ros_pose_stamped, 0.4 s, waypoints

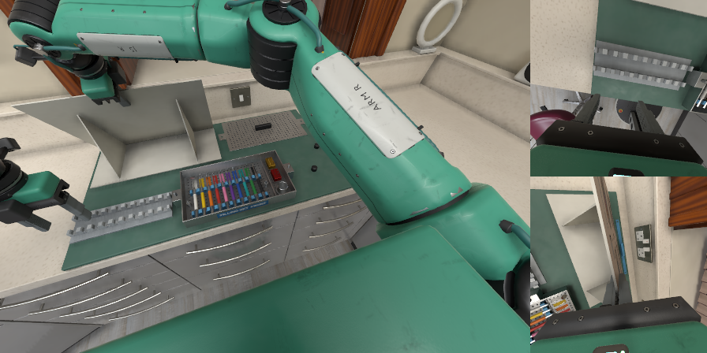R 698 185 247, 50 -1 -87, 87 0 50, 3. L 441 330 133, 0 0 -100, 0 -100 0, 68. Base. Camera 128 -21 510, 60 -20 -77, -31 -95 0
right_pose: {position: {x: 0.6982, y: 0.1848, z: 0.2469}, orientation: {x: 0.683, y: 0.684, z: 0.181, w: 0.185}}
right_gripper: {position: 0.0028}
left_pose: {position: {x: 0.4405, y: 0.3297, z: 0.1332}, orientation: {x: 1.000, y: 0.000, z: 0.002, w: 0.001}}
left_gripper: {position: 0.0678}
base: {forward: 0.0000, left: 0.0000, turn_left: 0.000}

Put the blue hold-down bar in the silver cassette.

right_pose: {position: {x: 0.6936, y: 0.1595, z: 0.2839}, orientation: {x: 0.682, y: 0.683, z: 0.182, w: 0.186}}
right_gripper: {position: 0.0000}
left_pose: {position: {x: 0.4402, y: 0.3302, z: 0.1331}, orientation: {x: 1.000, y: 0.000, z: 0.002, w: 0.001}}
base: {forward: 0.0000, left: -0.0001, turn_left: 0.000}
